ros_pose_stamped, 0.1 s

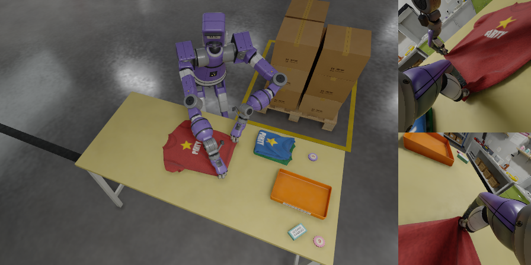R 741 -118 28, 0 0 -100, 95 30 0, 0, tips 19 46 122, 18 59 126, 4 50 123, -12 50 122. L 510 30 28, 0 0 -100, -74 68 0, 0, tips 15 -42 123, 18 -58 125, 4 -55 125, -13 -51 122. Base. Camera 1437 -327 1432, -59 8 -80, 20 98 -5
right_pose: {position: {x: 0.7407, y: -0.1182, z: 0.0278}, orientation: {x: -0.592, y: -0.806, z: -0.001, w: 0.001}}
right_gripper: {position: 0.0000}
right_thumb: {thumb_x: 0.0192, thumb_y: 0.0459, thumb_z: 0.1219}
right_index: {index_x: 0.0175, index_y: 0.0594, index_z: 0.1264}
right_middle: {middle_x: 0.0040, middle_y: 0.0505, middle_z: 0.1231}
right_ring: {ring_x: -0.0125, ring_y: 0.0500, ring_z: 0.1219}
left_pose: {position: {x: 0.5101, y: 0.0302, z: 0.0281}, orientation: {x: -0.402, y: 0.916, z: 0.000, w: 0.001}}
left_gripper: {position: 0.0000}
left_thumb: {thumb_x: 0.0150, thumb_y: -0.0419, thumb_z: 0.1227}
left_index: {index_x: 0.0184, index_y: -0.0577, index_z: 0.1253}
left_middle: {middle_x: 0.0039, middle_y: -0.0553, middle_z: 0.1251}
left_ring: {ring_x: -0.0125, ring_y: -0.0512, ring_z: 0.1220}
base: {forward: 0.0000, left: 0.0000, turn_left: 0.000}

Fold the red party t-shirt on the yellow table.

right_pose: {position: {x: 0.7418, y: -0.1176, z: 0.0283}, orientation: {x: -0.592, y: -0.806, z: -0.001, w: -0.002}}
right_gripper: {position: 0.0012}
right_thumb: {thumb_x: 0.0152, thumb_y: 0.0359, thumb_z: 0.1239}
right_index: {index_x: 0.0205, index_y: 0.0584, index_z: 0.1254}
right_middle: {middle_x: 0.0040, middle_y: 0.0595, middle_z: 0.1251}
right_ring: {ring_x: -0.0125, ring_y: 0.0570, ring_z: 0.1220}
left_pose: {position: {x: 0.5094, y: 0.0324, z: 0.0281}, orientation: {x: -0.402, y: 0.916, z: 0.002, w: 0.001}}
left_gripper: {position: 0.0022}
left_thumb: {thumb_x: 0.0150, thumb_y: -0.0359, thumb_z: 0.1237}
left_index: {index_x: 0.0204, index_y: -0.0587, index_z: 0.1253}
left_middle: {middle_x: 0.0039, middle_y: -0.0593, middle_z: 0.1251}
left_ring: {ring_x: -0.0125, ring_y: -0.0582, ring_z: 0.1209}
base: {forward: -0.0002, left: 0.0000, turn_left: 0.000}
